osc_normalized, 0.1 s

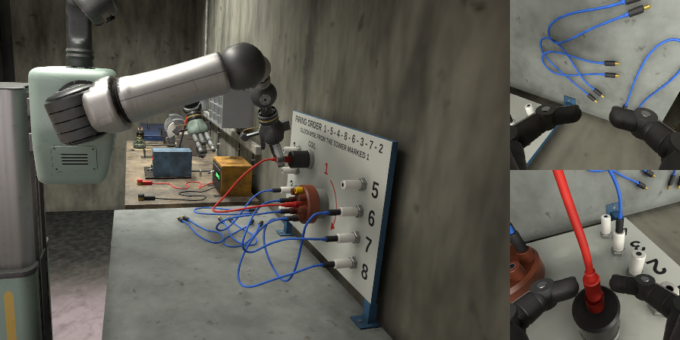R 618 67 320, 35 29 -89, 0 95 31, 27, tips 0 -24 128, 23 95 135, 0 21 130, -23 97 134. L 443 427 254, 20 -34 -92, 1 94 -35, 24, tips 0 22 129, 23 -102 129, 0 -20 130, -23 -101 131. Base. Camera 175 -1183 602, 28 93 -23, 96 -27 6

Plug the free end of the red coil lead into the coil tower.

[-0.012, -0.002, 0.001, 0.000, 0.000, 0.000, 0.60, 0.000, 0.000, 0.000, 0.000, 0.000, 0.000, 0.000, 0.000, 0.000, 0.000, 0.000, 0.000, 0.000, 0.000, 0.000, 0.000, 0.000, 0.000, 0.61, 0.000, 0.000, 0.000, 0.000, 0.000, 0.000, 0.000, 0.000, 0.000, 0.000, 0.000, 0.000, 0.000, 0.000, 0.000]
